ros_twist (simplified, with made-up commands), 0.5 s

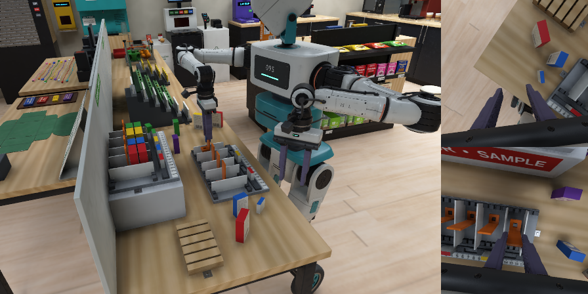R 364 -127 129, -1 0 -100, -24 -97 0, 31. L 331 342 163, 6 4 -100, 50 -86 0, 54. Base. Camera 912 887 706, -45 -75 -49, -85 53 -3

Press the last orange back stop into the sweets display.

right_twist: {linear: {x: 0.000, y: 0.001, z: -0.037}, angular: {x: -0.01, y: -0.01, z: 0.00}}
right_gripper: {position: 0.021}
left_twist: {linear: {x: 0.000, y: 0.000, z: 0.000}, angular: {x: 0.00, y: 0.00, z: 0.00}}
left_gripper: {position: 0.054}
cmd_vel: {linear: {x: 0.000, y: 0.000}, angular: {z: 0.000}}
